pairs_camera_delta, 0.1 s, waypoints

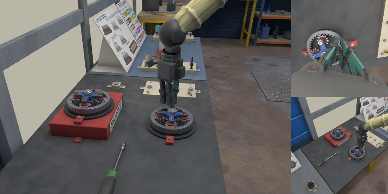R 81 7 910, -1 89 46, 60 -36 71, 11. Base. Camera 509, 0 -88 -47

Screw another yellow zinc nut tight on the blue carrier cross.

position x=+15 y=-5 z=+9 rotation rx=-0.1 ry=+49.4 rz=+25.8 grip=-11 | base forward=+0 left=+0 turn_left=+0.0
